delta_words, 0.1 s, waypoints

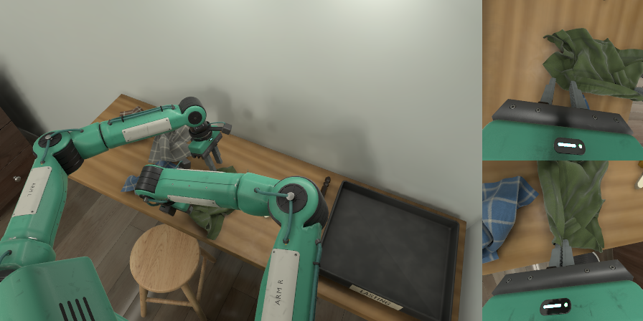R -158 879 472, 27 95 17, 89 -17 -43, 3. L -81 878 636, 28 93 -22, -46 -7 -88, 29. Base. Camera 927, 0 80 60, 100 0 0

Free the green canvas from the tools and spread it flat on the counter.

R right 0 tipaway 0 close 3 L right 15 up 15 tipaway 0 open 2 B500499500
